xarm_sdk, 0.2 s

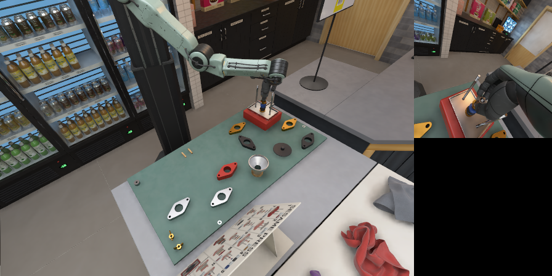R 331 538 1017, -8 -9 -99, -84 54 2, 18, tips 20 37 148, 31 73 150, 8 75 150, -14 51 68. Base. Camera 1157 55 1685, -68 12 -72, 27 96 -10
arm.set_servo_cartesian([331.4, 537.7, 1017.3, 178.7, -6.9, -122.3])
arm.set_gripper_position(134)
arm.move_thumb(19.6, 36.6, 148.4)
arm.move_index(31.2, 73.3, 149.6)
arm.move_middle(8.4, 74.5, 149.8)
arm.move_ring(-13.6, 51.3, 67.7)
base.move(0.0, 0.0, 0.0)

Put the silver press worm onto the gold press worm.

arm.set_servo_cartesian([331.4, 537.8, 1017.6, 178.7, -6.9, -122.3])
arm.set_gripper_position(30)
arm.move_thumb(19.6, 39.7, 148.4)
arm.move_index(31.2, 72.4, 149.6)
arm.move_middle(8.4, 72.5, 149.8)
arm.move_ring(-13.5, 50.5, 68.2)
base.move(0.1, 0.0, 0.0)
